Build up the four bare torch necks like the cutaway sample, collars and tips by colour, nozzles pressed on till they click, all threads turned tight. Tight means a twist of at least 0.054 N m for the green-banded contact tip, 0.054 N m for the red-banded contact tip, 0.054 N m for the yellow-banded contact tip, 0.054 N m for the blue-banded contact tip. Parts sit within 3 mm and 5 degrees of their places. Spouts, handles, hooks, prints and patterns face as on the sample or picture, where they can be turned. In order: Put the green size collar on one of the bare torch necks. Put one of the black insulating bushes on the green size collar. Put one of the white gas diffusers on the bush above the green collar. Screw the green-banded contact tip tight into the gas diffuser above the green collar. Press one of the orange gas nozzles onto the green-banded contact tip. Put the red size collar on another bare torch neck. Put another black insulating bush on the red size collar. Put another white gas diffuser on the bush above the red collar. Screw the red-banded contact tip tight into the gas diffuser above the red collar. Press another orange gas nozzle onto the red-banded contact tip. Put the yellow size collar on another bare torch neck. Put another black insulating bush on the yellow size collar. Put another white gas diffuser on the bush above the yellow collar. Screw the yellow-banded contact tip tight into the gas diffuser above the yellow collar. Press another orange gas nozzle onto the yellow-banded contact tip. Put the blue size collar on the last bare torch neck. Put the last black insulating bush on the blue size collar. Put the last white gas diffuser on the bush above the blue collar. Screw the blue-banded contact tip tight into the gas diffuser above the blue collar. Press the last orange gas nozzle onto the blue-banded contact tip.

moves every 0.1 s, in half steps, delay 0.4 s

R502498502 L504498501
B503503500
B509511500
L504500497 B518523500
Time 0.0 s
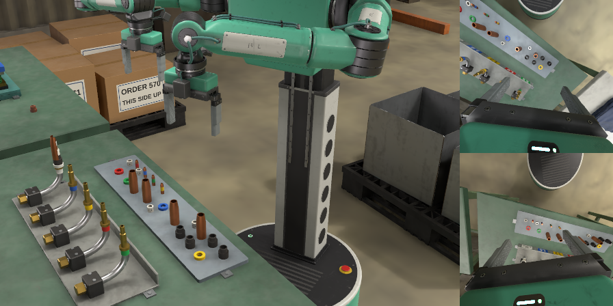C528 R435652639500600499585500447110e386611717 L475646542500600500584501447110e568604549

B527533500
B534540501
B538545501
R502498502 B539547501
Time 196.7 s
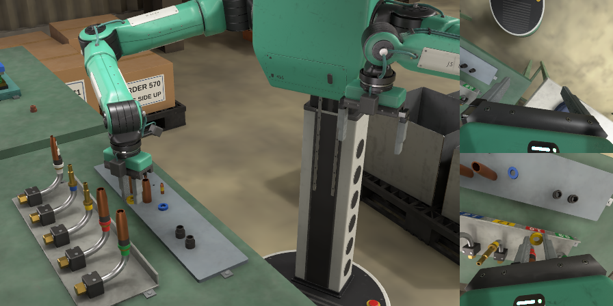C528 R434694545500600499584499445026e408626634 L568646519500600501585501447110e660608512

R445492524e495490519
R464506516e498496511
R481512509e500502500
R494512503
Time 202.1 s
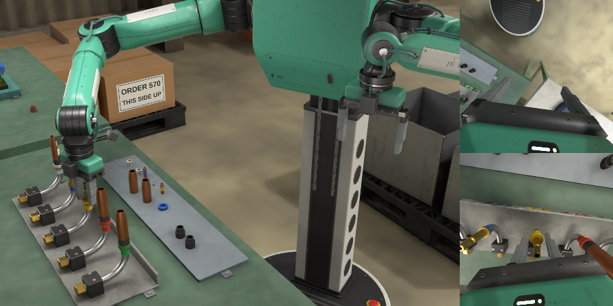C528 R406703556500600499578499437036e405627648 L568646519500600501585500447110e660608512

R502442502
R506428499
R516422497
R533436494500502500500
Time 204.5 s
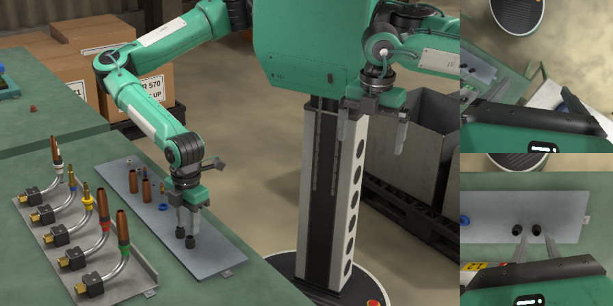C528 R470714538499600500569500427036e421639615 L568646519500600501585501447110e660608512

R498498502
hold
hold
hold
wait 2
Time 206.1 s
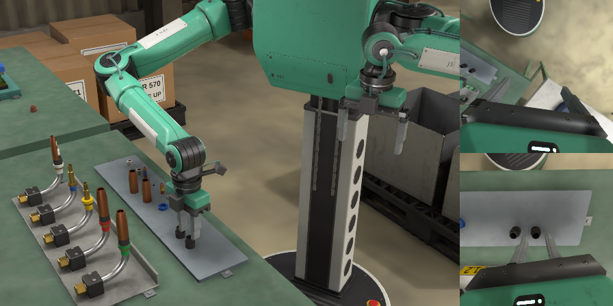C528 R470717538499600499568500427036e421641615 L568646519500600501585501447110e660608512

R500508502
hold
hold
hold
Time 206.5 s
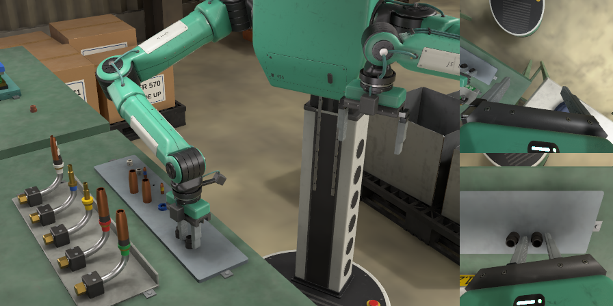C528 R470724539500600499569499427036e422644615 L568646519500600501585501447110e660608512

R498498502500500500464
hold
hold
hold
R500492502
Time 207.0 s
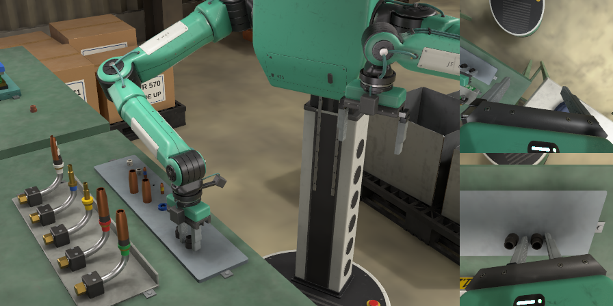C528 R470726539500600499569499427035e423645615 L568646519500600501585501447110e660608512

R500482502
R493464505
R479442508
R457430512
R436428519500498500500
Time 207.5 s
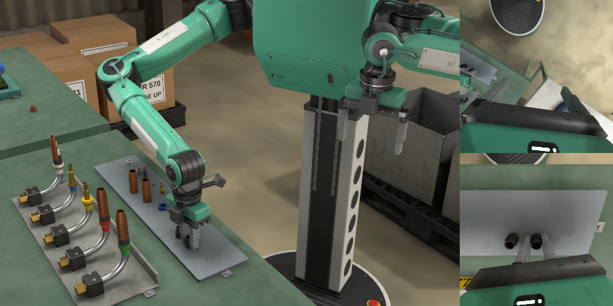C528 R470725539500600499569499427023e423644615 L568646519500600501585501447110e660608512

R419432524500496500500
R409440526500494500500
R406448529502492500500
R403450527502492500500
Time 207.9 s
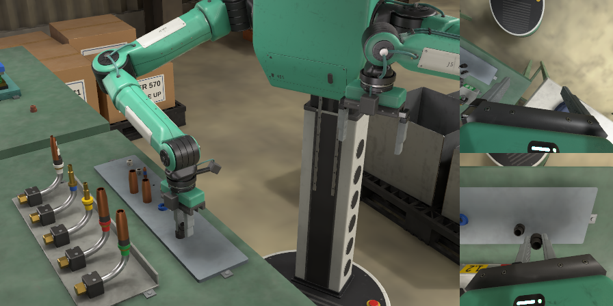C528 R466714540500600499569499427023e418639618 L568646519500600501585501447110e660608512

R403452527500494500500
R403454527500494500500
R405454527500494500500
R407454526500494502500e486470537
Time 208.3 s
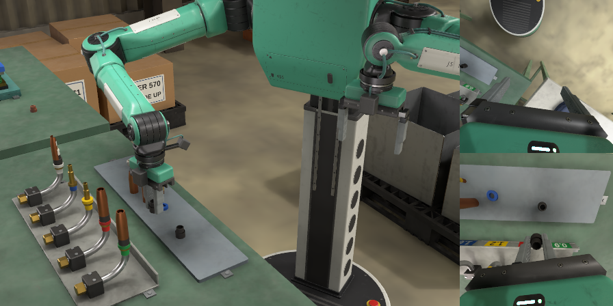C528 R447701545500600499572499431023e411630630 L568646519500600501585501447110e660608512

R411462526500494502500e489472530
R423472522
R438486517500498500500
R458500514
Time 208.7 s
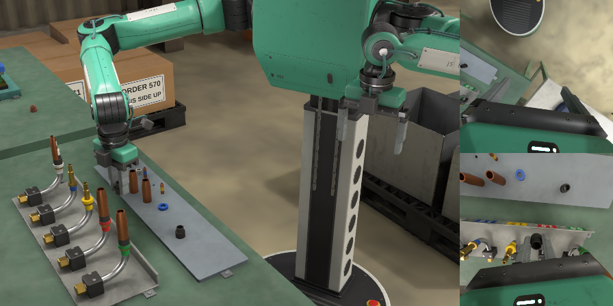C528 R426691551500600499575499434023e406624642 L568646519500600501585501447110e660608512

R477510508
R492510503
R500506502
R502502502
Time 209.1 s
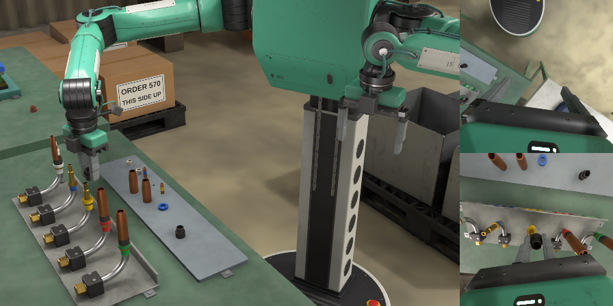C528 R409686555500600500577500437023e404619648 L568646519500600501585500447110e660608512

hold
hold
hold
hold
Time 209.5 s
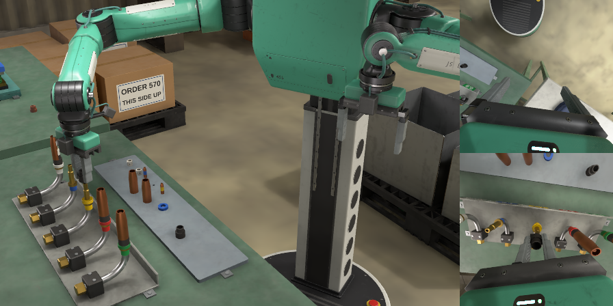C528 R405688556500600500577500437023e404620649 L568646519500600501585500447110e660608512

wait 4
R502498502
hold
hold
hold
R502498502
R502500502
R502502502
R502506502
R502508502
R500510502
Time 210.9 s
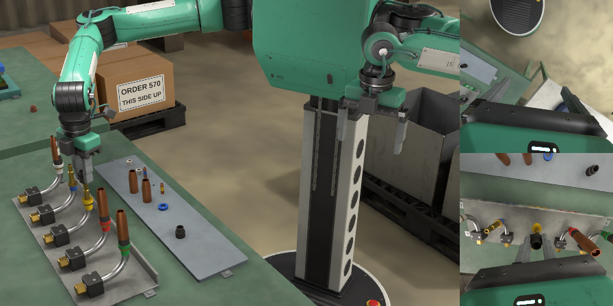C528 R406688556500600500577500437023e404620649 L568646519500600501585500447110e660608512

R500510502
R500510502
R502508502
R502508502
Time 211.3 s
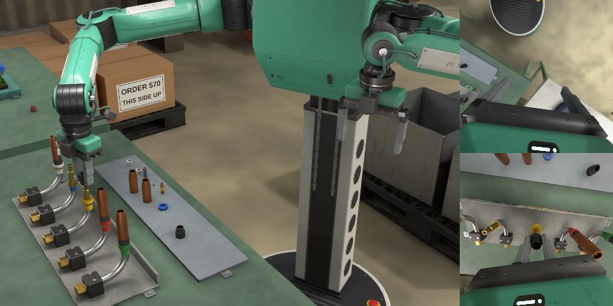C528 R406690556500600500577500437023e404621649 L568646519500600501585500447110e660608512

R500508502
R500508502
R500508502
R500510502
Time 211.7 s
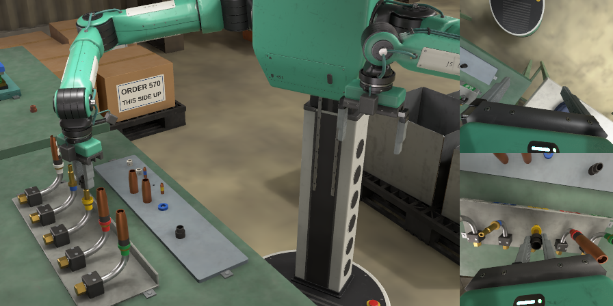C528 R406692556500600500577500437023e404622649 L568646519500600501585500447110e660608512

R500510502
R503508504
R503508504
R500510502
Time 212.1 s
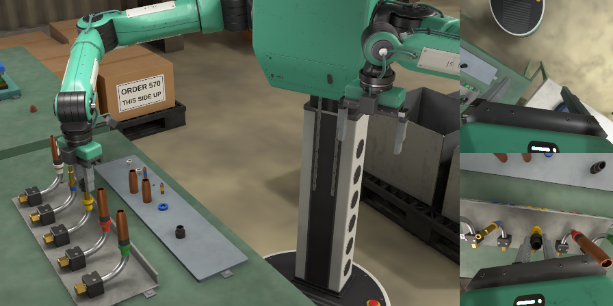C528 R406695556500600500577500437023e404623648 L568646519500600501585500447110e660608512

R500510502
R502508502
R502508502
R500510502
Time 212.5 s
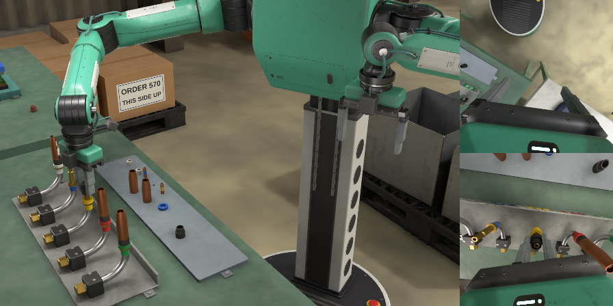C528 R406697556500600500577500437023e405624648 L568646519500600501585500447110e660608512

R500510502
R500508502
R500506502
hold
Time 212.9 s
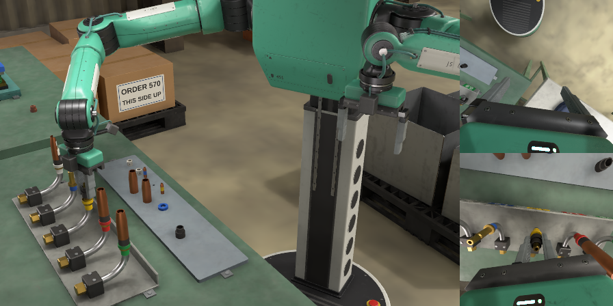C528 R406699556500600500577500437023e405625648 L568646519500600501585500447110e660608512

hold
hold
hold
R502500502500500500510
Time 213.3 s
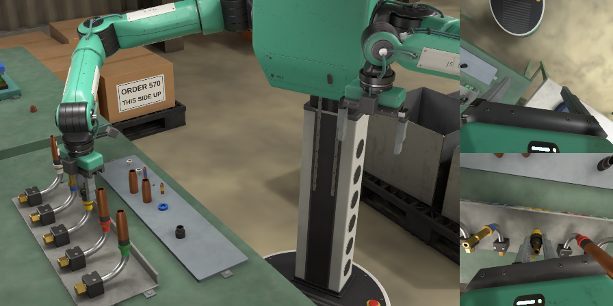C528 R406701556500600500577500437023e405626648 L568646519500600501585500447110e660608512

R502500502500500500509
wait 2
R500492502
R500482502
R501464504
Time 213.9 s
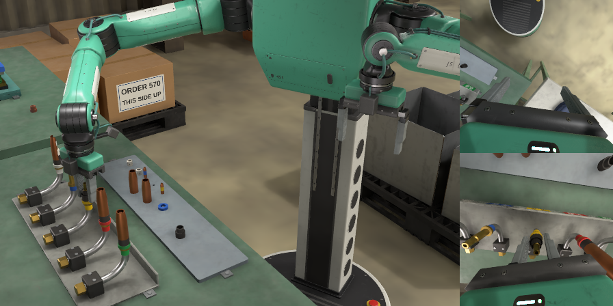C528 R406701556500600500577500437032e405626648 L568646519500600501585500447110e660608512

R501444508
R503430520
R507428537
R509444561
R511476585
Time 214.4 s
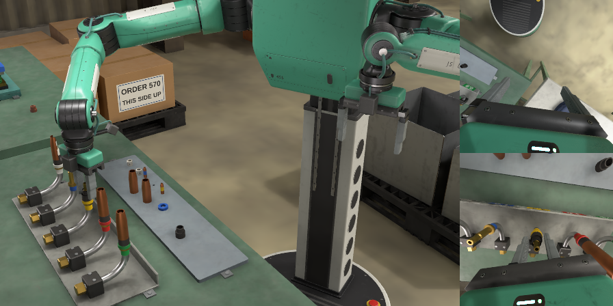C528 R406698556500600500577500437032e405624648 L568646519500600501585500447110e660608512

R513504597
R513526599e502496583
R513536597500498500500e506494582
R515540597
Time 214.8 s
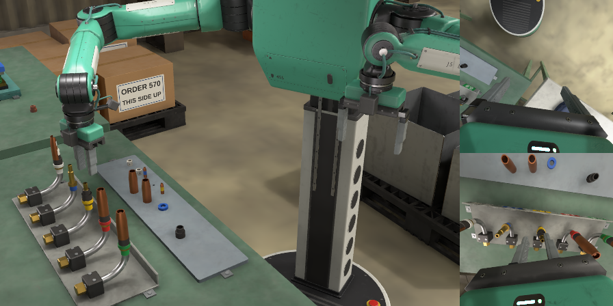C528 R407684564500600499577500437032e403619657 L568646519500600501585501447110e660608512

R515538597
R513538597
R513538597
R515540597
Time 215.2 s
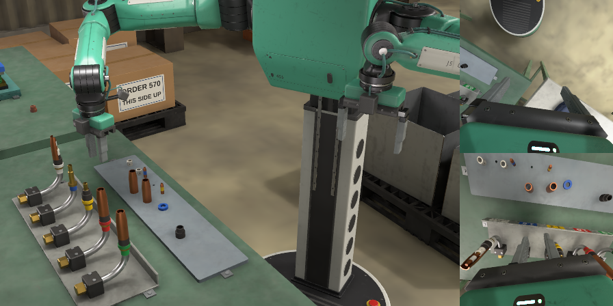C528 R410688585499600499578500437032e403617677 L568646519500600501585501447110e660608512

R515540597
R513538595
R512538593
R514542591
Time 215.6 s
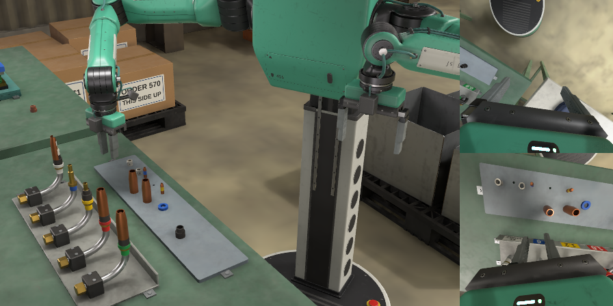C528 R412697605499600499578500437032e408616695 L568646519500600501585500447110e660608512

R513542583
R510540569
R507536550
R505532530
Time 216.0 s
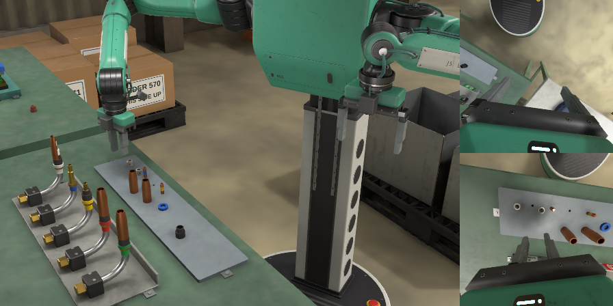C528 R415706626499600499578500437032e414612711 L568646519500600501585500447110e660608512

R503524516
R503516508
hold
R502500500
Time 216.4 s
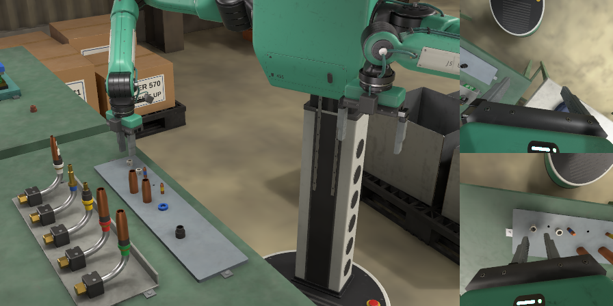C528 R417715641499600499578500438032e418608719 L568646519500600501585500447110e660608512

hold
hold
hold
hold
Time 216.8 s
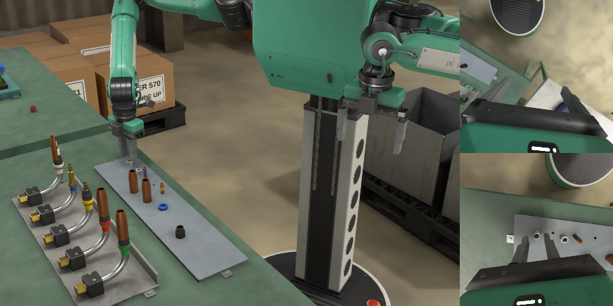C528 R417719643500600500578500438032e418609718 L568646519500600501585500447110e660608512

R502506500
R502516500
R502522502
R500522502
R502518502498502500500
R502514502
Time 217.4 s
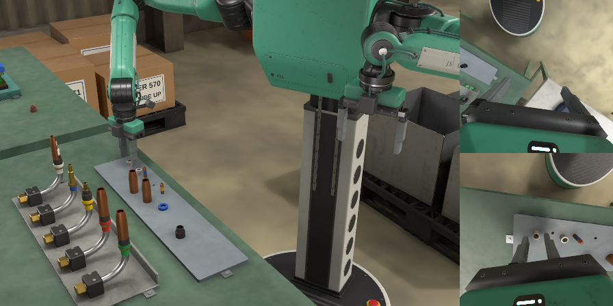C528 R417720643499600500578500438032e418609718 L568646519500600501585500447110e660608512

hold
hold
hold
hold
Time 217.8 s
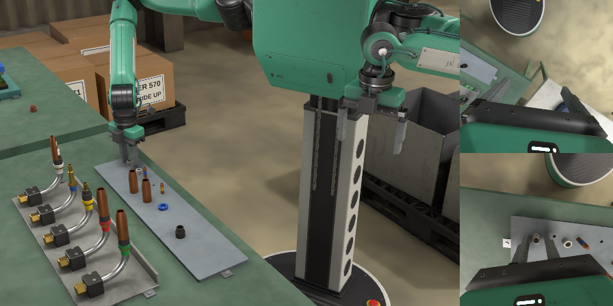C528 R417725643500600499578500437032e416611716 L568646519500600501585500447110e660608512

R502498500500500500468
hold
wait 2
R500496502
R500488502
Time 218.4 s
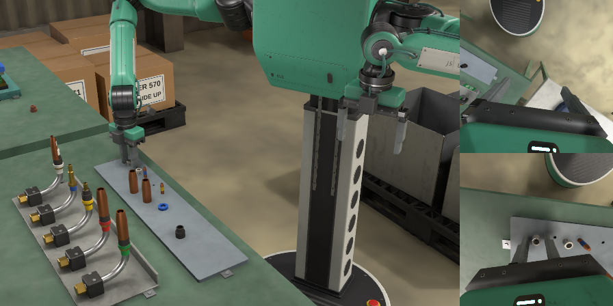C528 R417726643500600499578500437028e416611715 L568646519500600501585500447110e660608512

R502476498
R502458487
R499442474
R495436450
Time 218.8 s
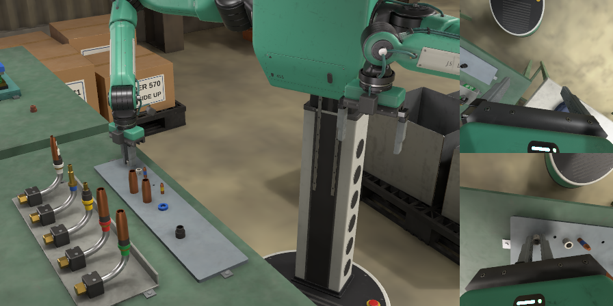C528 R417725643500600499578500437016e416611715 L568646519500600501585500447110e660608512

R491436428
R491446412
R489454404
R489460402e464522423
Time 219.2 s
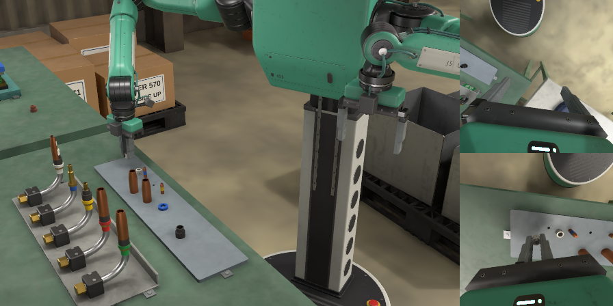C528 R417716638499600499577500437016e417609717 L568646519500600501585500447110e660608512

R489462404500498502500e467518416
R489462402500498502500
R491464404
R489462402
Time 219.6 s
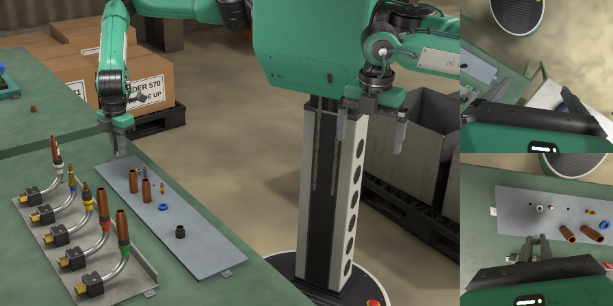C528 R414705619500600499577499437016e412614708 L568646519500600501585500447110e660608512

R489464402
R489462402
R489464404
R489464404
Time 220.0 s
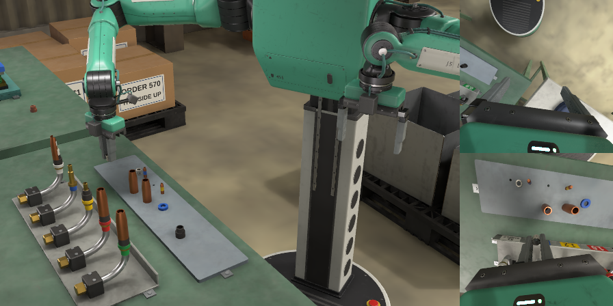C528 R412697598499600500578500437016e406617690 L568646519500600501585500447110e660608512

R490468406e499494403
R491476414e503494412
R491486428
R495500450
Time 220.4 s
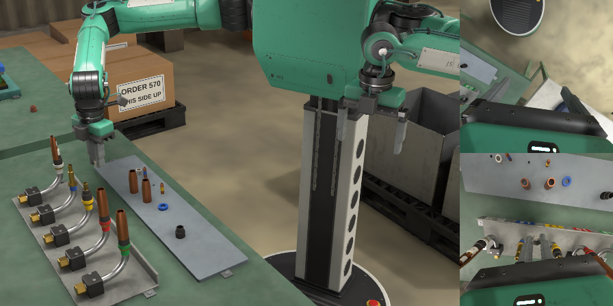C528 R409689576500600500578500437016e403619671 L568646519500600501585500447110e660608512

R496508468
R500512486
R499510496
hold
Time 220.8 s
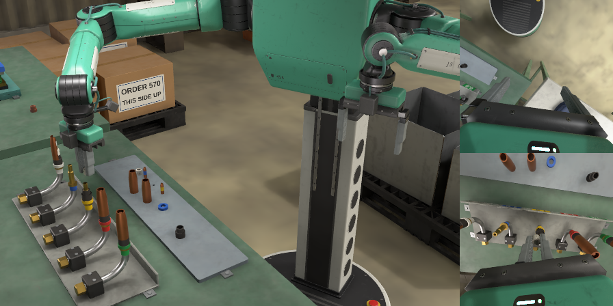C528 R407685559500600500578500437016e403619653 L568646519500600501585500447110e660608512

hold
hold
hold
hold
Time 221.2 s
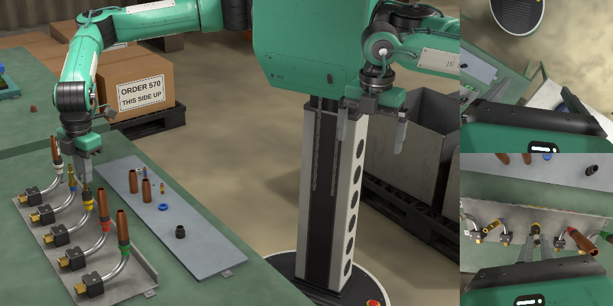C528 R406688556499600499578500437016e404620649 L568646519500600501585500447110e660608512

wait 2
R501498504
R501498506
R501500506
hold
R500502502
R500506502
R502508502
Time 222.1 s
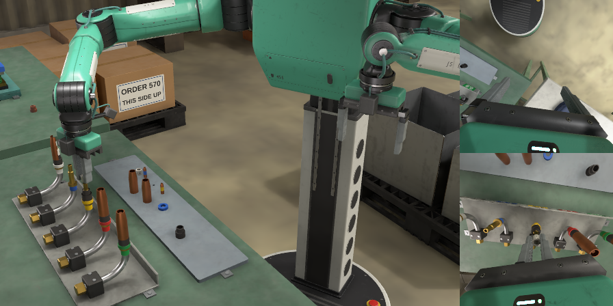C528 R406688556499600499578500437016e404620649 L568646519500600501585500447110e660608512

R502510502
R500510502
R500514502
R500500502
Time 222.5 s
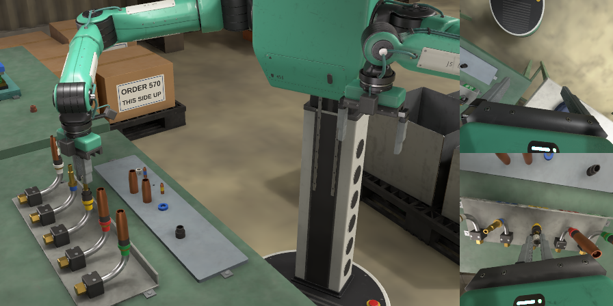C528 R406689556499600499578500437016e404620649 L568646519500600501585500447110e660608512

hold
hold
hold
hold
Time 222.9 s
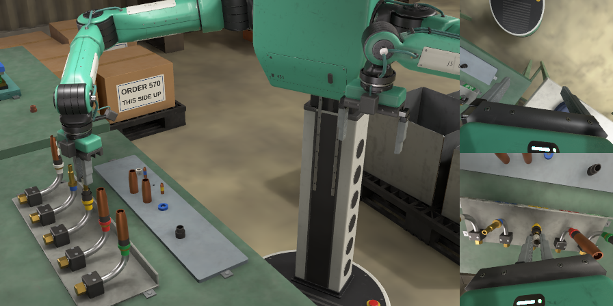C528 R406690556499600499578500437016e404621649 L568646519500600501585501447110e660608512

hold
hold
R502498502
R502498500
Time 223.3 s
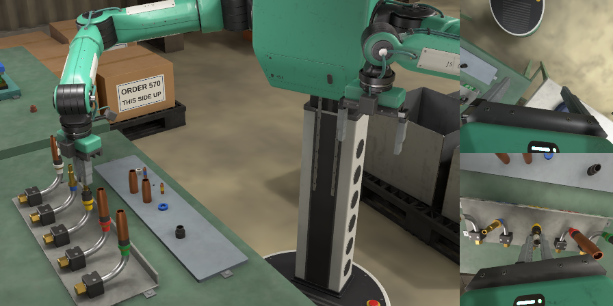C528 R406690556499600499578500437016e404621649 L568646519500600501585500447110e660608512

hold
R500498500
R498498502
R499500504
R501500504
R503502504
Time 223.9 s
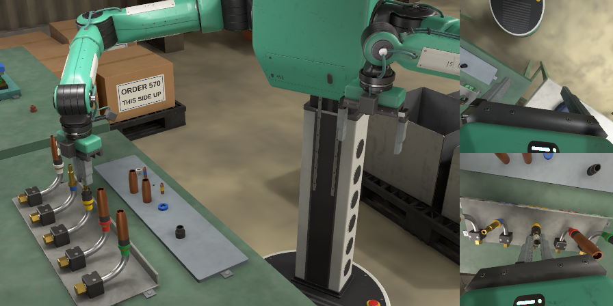C528 R406690556499600499578500437016e404621649 L568646519500600501585500447110e660608512

R502504502
R500506502
R500506502
R502506502
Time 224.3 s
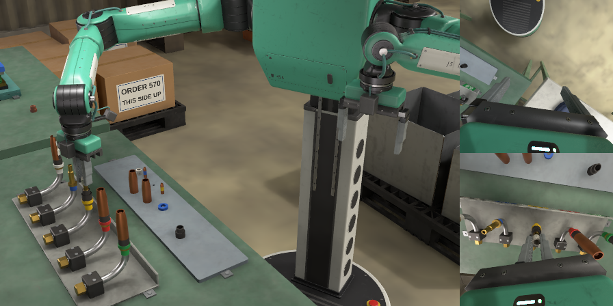C528 R406690556499600499578500437016e404621649 L568646519500600501585500447110e660608512

R502508502
R500508502
R500506502
R500506502
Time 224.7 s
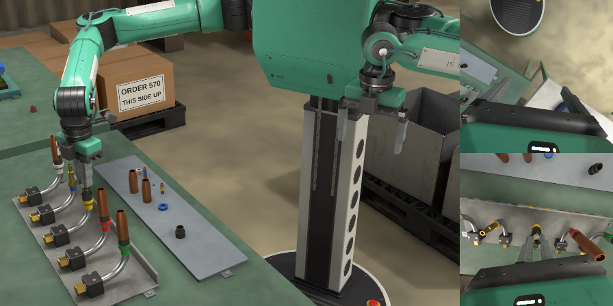C528 R406691556499600499578500437016e404621649 L568646519500600501585500447110e660608512

hold
hold
hold
R502498502500500500510
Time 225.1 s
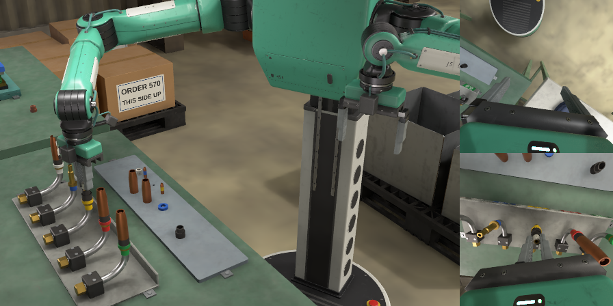C528 R406693556499600499578500437016e404622649 L568646519500600501585500447110e660608512

R502498502500500500509
hold
hold
R500494502
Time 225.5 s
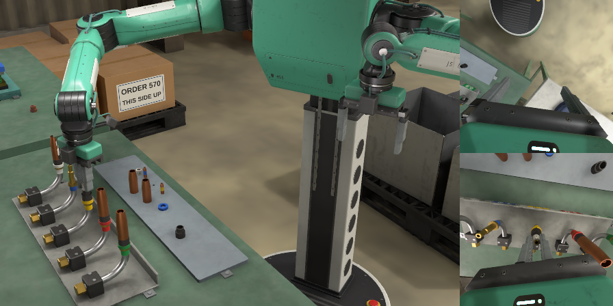C528 R406694556499600499578500437016e404623649 L568646519500600501585500447110e660608512

R501484504
R505472507
R513458516
R528462530
R543484549
